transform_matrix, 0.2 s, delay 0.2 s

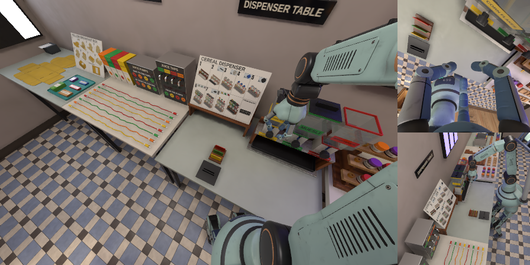R 342 -135 291, -4 -6 -100, -53 -84 7, 34, tips 0 -24 146, 21 13 146, -22 12 146. Base. Camera 45 205 720, 58 -4 -81, -7 -100 0
matrix: 0.847 -0.531 -0.037 0.342 -0.532 -0.844 -0.061 -0.135 0.001 0.071 -0.997 0.291; gripper: 0.034; thumb: 0.000 -0.024 0.146; index: 0.021 0.013 0.146; middle: -0.022 0.012 0.146
base: 0.000 0.000 0.000

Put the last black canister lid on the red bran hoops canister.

matrix: 0.852 -0.523 -0.026 0.332 -0.524 -0.851 -0.034 -0.041 -0.004 0.043 -0.999 0.208; index: 0.022 0.012 0.146; middle: -0.023 0.013 0.146
